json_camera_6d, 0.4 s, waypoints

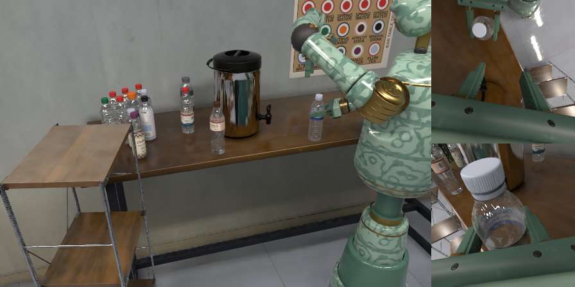R 440 -142 1623, -88 15 45, 35 -45 82, 56. L 389 -296 1494, 4 90 43, -44 41 -80, 55. Base. Camera 1839, -3 -88 -47
{"right": {"position": [0.440, -0.142, 1.623], "rotation": [-0.325, -0.881, -0.344, 0.346, -0.450, 0.823], "gripper": 0.056}, "left": {"position": [0.389, -0.296, 1.494], "rotation": [0.896, 0.158, -0.414, -0.441, 0.407, -0.800], "gripper": 0.055}, "base": [0.000, 0.000, 0.000]}

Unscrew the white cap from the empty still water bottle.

{"right": {"position": [0.440, -0.141, 1.624], "rotation": [-0.329, -0.879, -0.345, 0.347, -0.452, 0.822], "gripper": 0.055}, "left": {"position": [0.441, -0.285, 1.532], "rotation": [0.589, 0.353, -0.727, -0.808, 0.292, -0.512], "gripper": 0.055}, "base": [0.000, 0.000, 0.000]}
